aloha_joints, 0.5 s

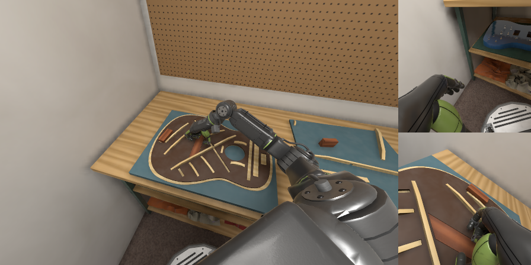R joints 30 44 -24 94 71 -73 -23, 495 -254 894, -7 7 -100, 71 70 0, 28, tips 16 17 107, 16 77 108, 6 43 74, -10 41 65, -21 40 59. L joints -60 8 14 135 38 -47 1, 146 220 773, -8 -38 -92, -98 -13 14, 96, tips 15 12 123, 21 -106 124, 4 -106 125, -13 -107 122, -28 -104 102. Torso joints 460. Base. Head -29 46. Camera 91 -39 1432, 61 -33 -72, -48 -88 0
[-1.051, 0.134, 0.250, 2.365, 0.659, -0.824, 0.022, 1.00, 0.015, 0.012, 0.123, 0.021, -0.106, 0.124, 0.004, -0.106, 0.125, -0.013, -0.107, 0.122, -0.028, -0.104, 0.102, 0.517, 0.773, -0.414, 1.637, 1.237, -1.269, -0.406, 0.29, 0.016, 0.017, 0.107, 0.016, 0.077, 0.108, 0.006, 0.043, 0.074, -0.010, 0.041, 0.065, -0.021, 0.040, 0.059, 0.460, 0.000, 0.000, 0.000, -0.500, 0.798]

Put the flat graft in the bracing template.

[-1.051, 0.134, 0.250, 2.365, 0.659, -0.824, 0.022, 1.00, 0.015, 0.012, 0.123, 0.021, -0.106, 0.124, 0.004, -0.106, 0.125, -0.013, -0.107, 0.122, -0.028, -0.104, 0.102, 0.528, 0.779, -0.410, 1.648, 1.244, -1.284, -0.395, 0.30, 0.015, 0.016, 0.107, 0.016, 0.077, 0.108, 0.006, 0.043, 0.073, -0.010, 0.040, 0.066, -0.021, 0.039, 0.059, 0.460, 0.000, 0.000, 0.000, -0.498, 0.797]
